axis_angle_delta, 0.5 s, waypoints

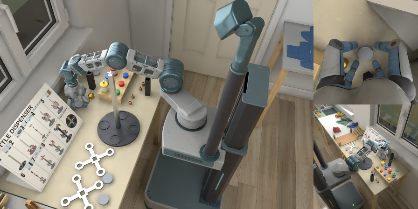R 701 -14 26, 0 0 -100, 99 -14 0, 66, tips 0 -43 158, 43 0 158, 0 43 158, -43 0 158. Base. Camera 11 819 1281, 16 -60 -78, -96 -29 2

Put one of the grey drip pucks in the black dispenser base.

position: 0.0 0.0 -1.0; gripper: 6.6; thumb: 0.0 0.0 0.0; index: 0.0 0.0 0.0; middle: 0.0 0.0 0.0; ring: 0.0 0.0 0.0
base: 0.0 0.0 0.0
